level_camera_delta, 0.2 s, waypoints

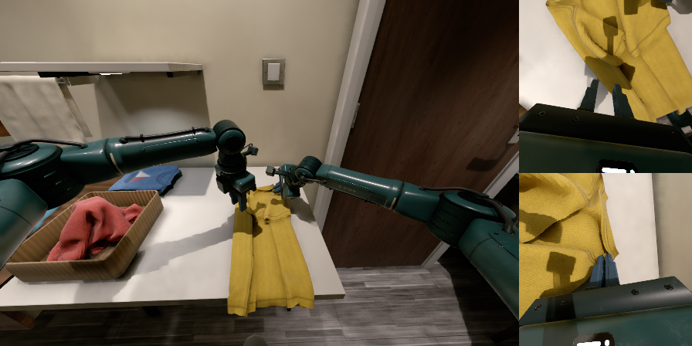R 65 400 536, -35 75 57, -7 -62 78, 3. L -60 335 382, 3 99 11, 69 6 -72, 27. Base. Head -1 31. Camera 428, 0 52 85, 100 0 0

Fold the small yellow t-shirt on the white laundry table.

R500501500501500500498 L497501525502515499500 B500500500
